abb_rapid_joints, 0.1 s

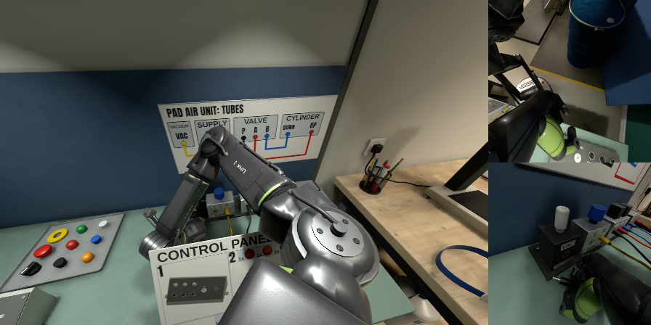R joints 93 27 -131 111 -116 94 22, 425 -244 -4, 39 -9 -92, -22 -98 0, 15, tips 17 26 106, 17 68 107, 6 43 74, -10 40 66, -21 39 59. L joints 149 41 -128 109 118 -105 -122, 399 300 352, 56 39 -73, 82 -14 56, 12, tips 18 -28 106, 17 -66 108, 7 -44 74, -10 -40 66, -21 -39 60. Torso joints 442. Base. Head -56 36. Camera 72 -72 577, 45 -67 -59, -83 -56 0
T_ROB_R: MoveAbsJ [92.8,27.2,-130.9,111.3,-115.6,94.1,22.2], vmax, fine, tool0;
T_ROB_R: g_MoveTo 14.7;
T_ROB_R: Set_thumb [16.9,25.8,105.6];
T_ROB_R: Set_index [17.1,68.0,107.4];
T_ROB_R: Set_middle [5.9,43.1,73.8];
T_ROB_R: Set_ring [-9.9,40.3,66.0];
T_ROB_R: Set_little [-21.1,39.1,59.2];
T_ROB_L: MoveAbsJ [149.3,40.9,-127.7,108.8,118.5,-104.6,-122.5], vmax, fine, tool0;
T_ROB_L: g_MoveTo 11.8;
T_ROB_L: Set_thumb [17.6,-28.2,106.3];
T_ROB_L: Set_index [17.4,-66.1,107.6];
T_ROB_L: Set_middle [6.5,-43.7,73.7];
T_ROB_L: Set_ring [-9.9,-40.2,65.8];
T_ROB_L: Set_little [-21.4,-38.7,59.6];
Set_torso [442.3];
Set_base [0.0,0.0,0.0];
Set_head [-56.3,36.3];

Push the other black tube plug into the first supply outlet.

T_ROB_R: MoveAbsJ [92.6,27.1,-131.0,110.9,-115.8,93.9,22.2], vmax, fine, tool0;
T_ROB_R: g_MoveTo 14.8;
T_ROB_R: Set_thumb [16.9,26.5,106.4];
T_ROB_R: Set_index [17.0,67.4,107.4];
T_ROB_R: Set_middle [5.8,43.3,73.7];
T_ROB_R: Set_ring [-10.0,40.0,65.5];
T_ROB_R: Set_little [-20.7,39.1,59.2];
T_ROB_L: MoveAbsJ [149.2,40.8,-127.7,108.7,118.5,-104.6,-122.5], vmax, fine, tool0;
T_ROB_L: g_MoveTo 11.9;
T_ROB_L: Set_thumb [17.6,-28.1,106.3];
T_ROB_L: Set_index [17.1,-66.6,107.5];
T_ROB_L: Set_middle [6.5,-43.6,73.0];
T_ROB_L: Set_ring [-9.9,-40.9,65.4];
T_ROB_L: Set_little [-21.2,-38.7,59.7];
Set_base [0.0,0.1,0.0];
Set_head [-56.1,36.3];
